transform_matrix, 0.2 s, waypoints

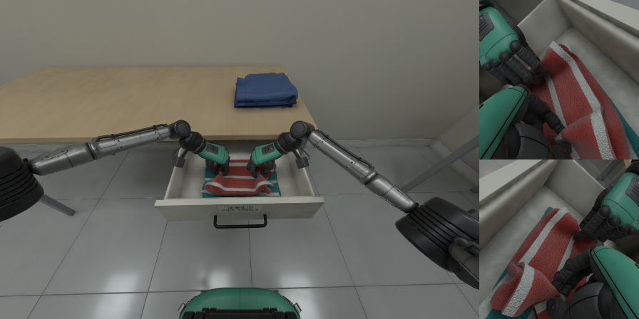R 542 -76 713, 0 1 -100, 0 100 1, 8, tips 16 39 123, 22 61 125, 5 62 125, -13 57 122, -27 58 109. L 546 72 710, 0 -2 -100, 0 100 -2, 0, tips 15 -37 123, 16 -60 125, 7 -45 63, -11 -43 56, -22 -42 51. Base. Head 0 35. Camera 189 0 1197, 66 0 -75, 0 -100 0
right matrix: -1.000 0.001 0.000 0.542 0.001 1.000 0.014 -0.076 0.000 0.014 -1.000 0.713; gripper: 0.008; thumb: 0.016 0.039 0.123; index: 0.022 0.061 0.125; middle: 0.005 0.062 0.125; ring: -0.013 0.057 0.122; little: -0.027 0.058 0.109
left matrix: -1.000 0.000 -0.001 0.546 0.000 1.000 -0.018 0.072 0.001 -0.018 -1.000 0.710; gripper: 0.000; thumb: 0.015 -0.037 0.123; index: 0.016 -0.060 0.125; middle: 0.007 -0.045 0.063; ring: -0.011 -0.043 0.056; little: -0.022 -0.042 0.051
base: 0.000 0.000 0.000
head: 0.000 0.612

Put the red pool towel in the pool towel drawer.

right matrix: -1.000 0.018 -0.003 0.542 0.018 1.000 0.013 -0.076 0.004 0.012 -1.000 0.703; gripper: 0.000; thumb: 0.018 0.061 0.113; index: 0.021 0.046 0.120; middle: 0.005 0.055 0.122
left matrix: -1.000 0.018 0.004 0.546 0.018 1.000 -0.018 0.072 -0.004 -0.018 -1.000 0.701; thumb: 0.018 -0.062 0.112; index: 0.021 -0.034 0.114; ring: -0.011 -0.044 0.056; little: -0.021 -0.042 0.051
base: 0.000 0.001 0.000
head: -0.006 0.612
